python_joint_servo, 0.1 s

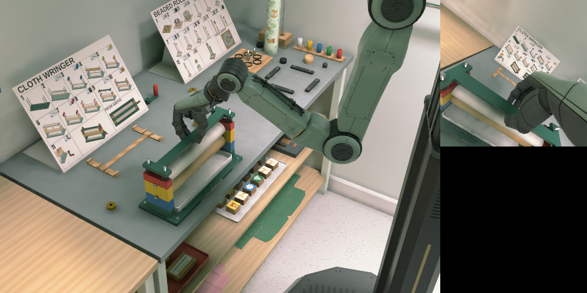R joints -2 3 123 -14 -91 19, 560 -12 183, 1 0 -100, 93 -37 1, 26, tips 20 32 149, 31 77 150, 8 78 150, -13 52 68. Torso joints 731. Base. Camera 206 1189 1119, 17 -77 -62, -98 -22 0
arm.servo_j([-0.039, 0.051, 2.152, -0.243, -1.592, 0.333])
arm.gripper.move(0.026)
arm.move_thumb(0.020, 0.032, 0.149)
arm.move_index(0.031, 0.077, 0.150)
arm.move_middle(0.008, 0.078, 0.150)
arm.move_ring(-0.013, 0.052, 0.068)
torso.move(0.731)
base.move(0.000, 0.000, 0.000)

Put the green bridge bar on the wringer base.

arm.servo_j([-0.039, 0.053, 2.155, -0.242, -1.596, 0.332])
arm.gripper.move(0.028)
arm.move_thumb(0.020, 0.031, 0.148)
arm.move_index(0.031, 0.079, 0.150)
arm.move_middle(0.008, 0.080, 0.150)
